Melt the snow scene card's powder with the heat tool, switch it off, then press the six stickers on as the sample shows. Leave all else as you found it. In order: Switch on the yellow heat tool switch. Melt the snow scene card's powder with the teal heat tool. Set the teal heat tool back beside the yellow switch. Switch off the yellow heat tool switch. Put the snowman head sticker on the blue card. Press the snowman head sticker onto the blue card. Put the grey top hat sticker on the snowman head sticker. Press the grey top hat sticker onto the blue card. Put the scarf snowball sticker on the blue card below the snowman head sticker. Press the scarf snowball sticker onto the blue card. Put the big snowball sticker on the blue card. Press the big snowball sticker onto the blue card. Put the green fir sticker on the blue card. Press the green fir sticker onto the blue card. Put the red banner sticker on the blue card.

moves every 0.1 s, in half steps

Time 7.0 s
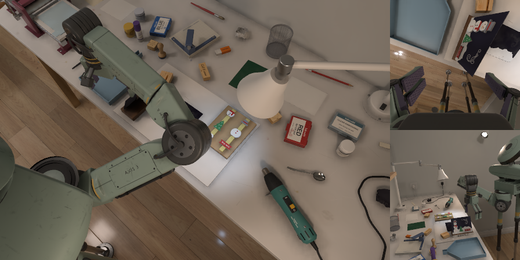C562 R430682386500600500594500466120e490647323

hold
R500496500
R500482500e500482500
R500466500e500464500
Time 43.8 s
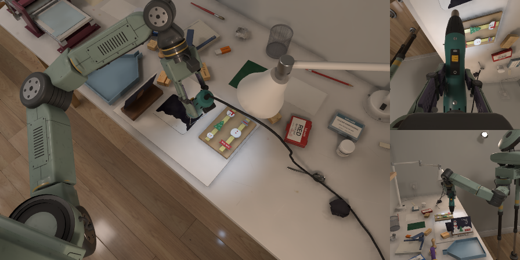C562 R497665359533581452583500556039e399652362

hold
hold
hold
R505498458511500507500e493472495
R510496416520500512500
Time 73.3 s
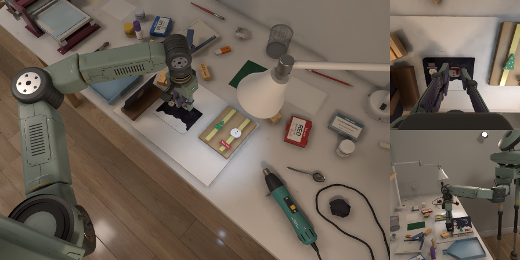C562 R482704386502600502576500435025e397647360

R408508516502500499500
R416506516
R445504511
R478502505
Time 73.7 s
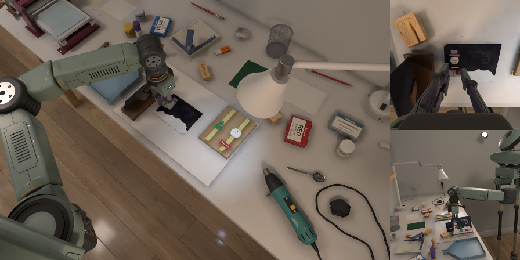C562 R468705389503600503576500435025e382648355

hold
hold
hold
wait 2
R500518500500496500500
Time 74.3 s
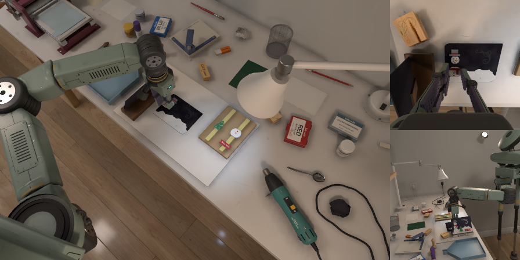C562 R468705389502600503576500435025e382648355

R500534500500492500500
R502532499500492500500
R500516500
R500508500
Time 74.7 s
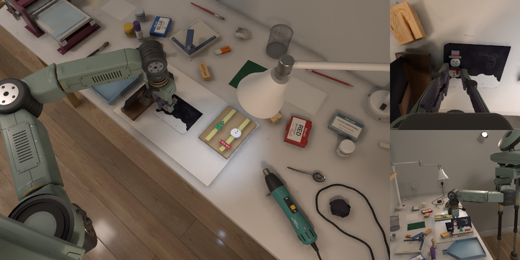C562 R468711389502600503579500438025e382650355

R500504500500500500510
R500502500
hold
hold
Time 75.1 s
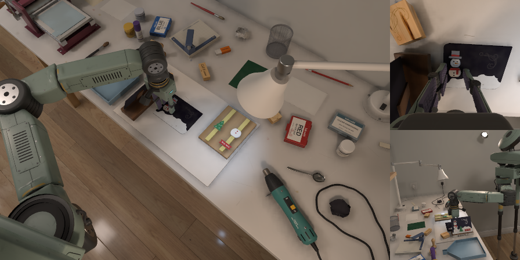C562 R468712389502600503579500438035e382651355

hold
R500490500
R504480499
R526484497502500499500
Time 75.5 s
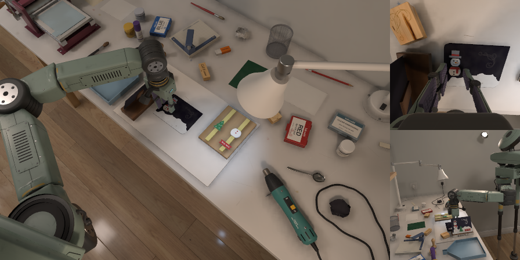C562 R468710389502600503579500438035e382650355

R546496494505500496500
R536504494
R512506498
R500506500
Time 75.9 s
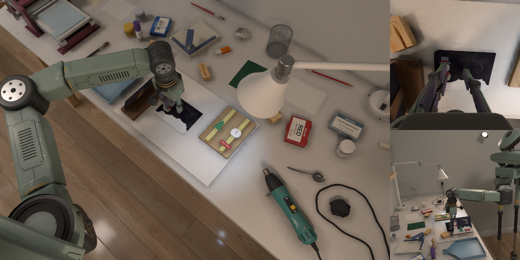C562 R474710388503600505579500438035e386650357

R500508500
R500510500
R498510501
hold
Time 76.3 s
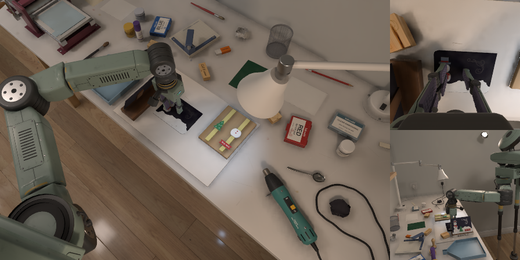C562 R474711388504600505579500438035e386650357

R498506501
hold
hold
R500492500
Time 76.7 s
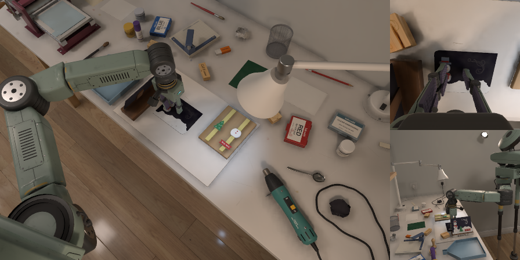C562 R474711388503600505579500438035e386650357

R502476499499500498510
R517458492
R534452481498502497500
R556468468498504497500
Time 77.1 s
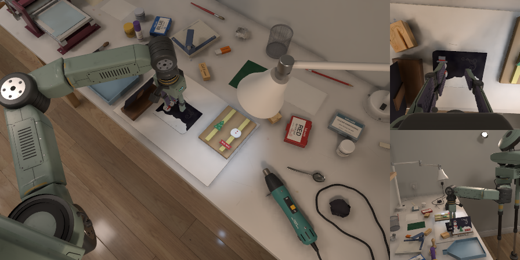C562 R478704386505600504578499438045e389647357

R575488459496502495500
R585498453495502494500
R585500453495504494500
R588498453495504494500
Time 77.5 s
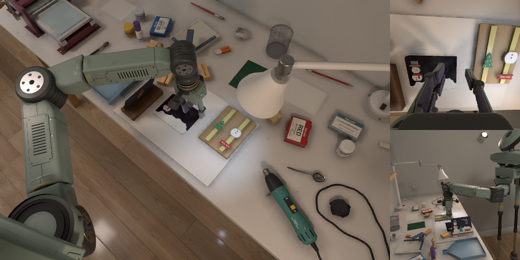C562 R495702377508600501577494436045e401647361

R588498453496502495500
R584500454496502495500
R582500453495504494500
R582498453497504492500
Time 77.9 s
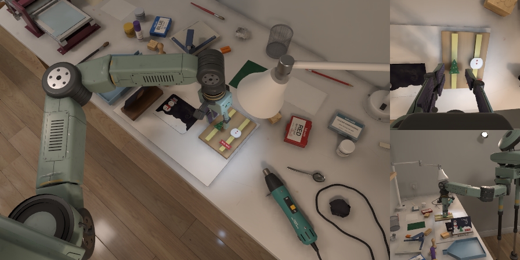C562 R514702366512599497575489435045e417647364

R576498458497502492500
R549500474
R518500491
hold
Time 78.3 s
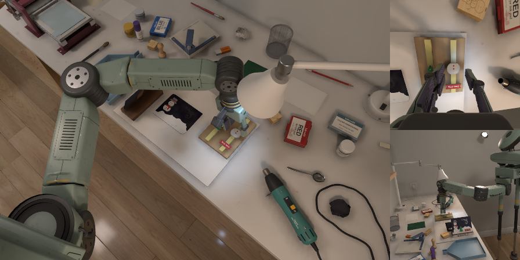C562 R525702361514599495574486434045e426648364

hold
hold
hold
hold
R503516500502502509500
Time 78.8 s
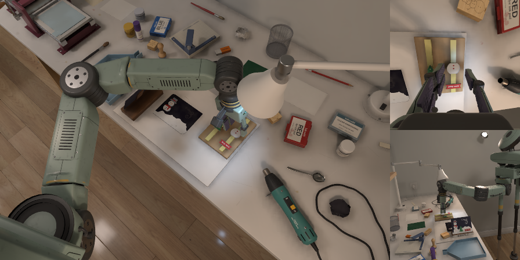C562 R525702361514599496574486434045e425648364

R503530500506504518500
R503528500506502518500
R502516499506500513500
R502508499505500509500
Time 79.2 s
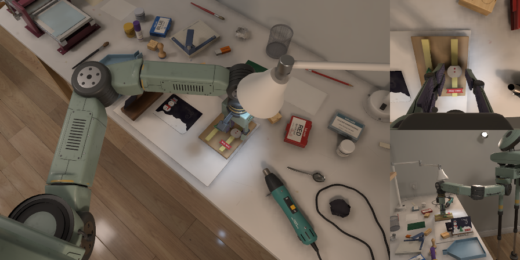C562 R525707360503600499574498433045e433647364

R500508500503500508500
hold
hold
R500500500500500500480
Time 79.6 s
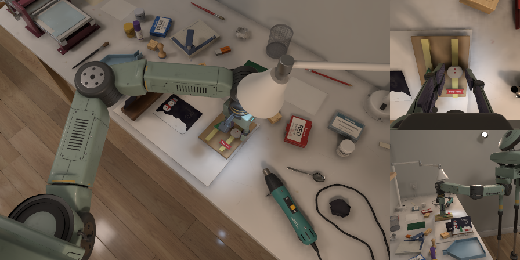C562 R525708360500600500574500433045e435646363

hold
hold
hold
hold
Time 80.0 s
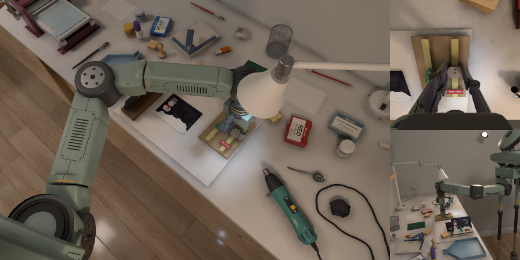C562 R525708360500600500574500433033e435647363

hold
hold
R500500500500500500490
hold
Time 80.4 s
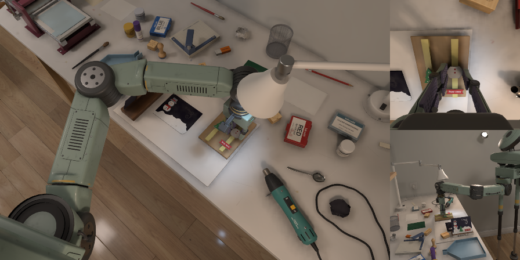C562 R525708360500600500574500433032e435647363

hold
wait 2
R500494500499500496500
R497486502497500490500
R487474506494500482500
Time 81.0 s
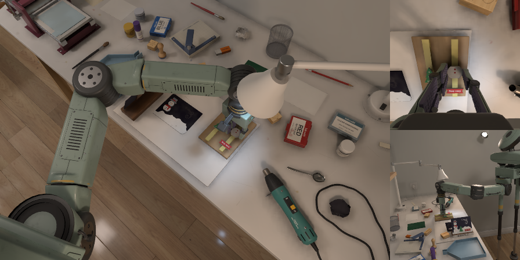C562 R525706361504600499574497433032e432647363

R472468510491500479500
R445478521494500487500
R421496529499500498500
R411506532501500504500
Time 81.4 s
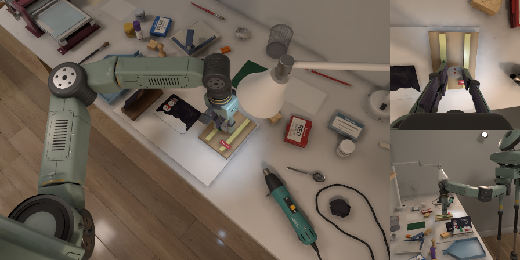C562 R514702365513599496573488433032e416648364

R409504534503498508500
R408504535503498508500
R412504534502500506500
R410506535502500506500
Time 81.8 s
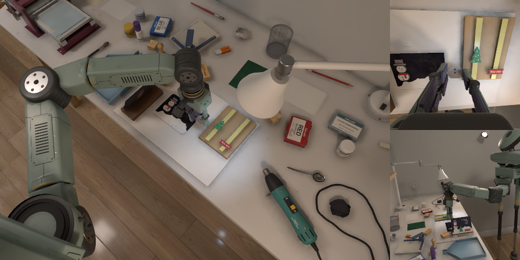C562 R494703372509600499574492434032e399648361

R409508534503498508500
R409510534503498508500
R409510534503498508500
R409508534502498506500
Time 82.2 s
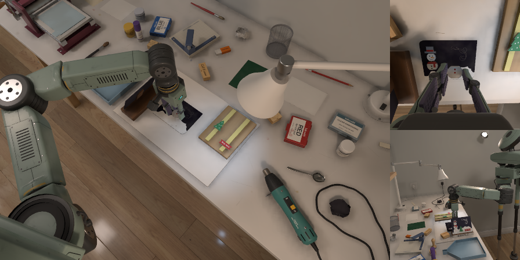C562 R475705379505600501575497434032e384648356

R415506531504500505500
R451504518502500503500
R483502508
R498500501
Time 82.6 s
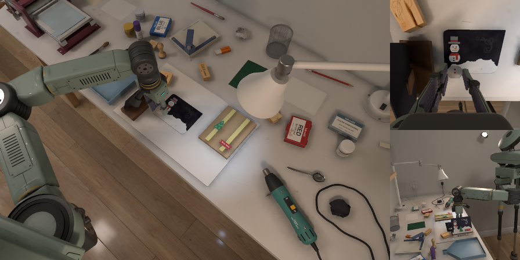C562 R463706384503600503576500435032e376648351

hold
hold
hold
hold
R500518500500502500500
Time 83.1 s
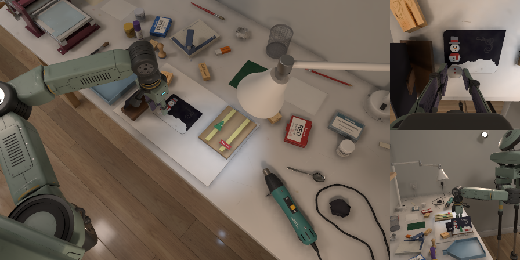C562 R463706383502600503576500435032e376648351

R501532502500506500500
R501530502
R501518502
R500510500
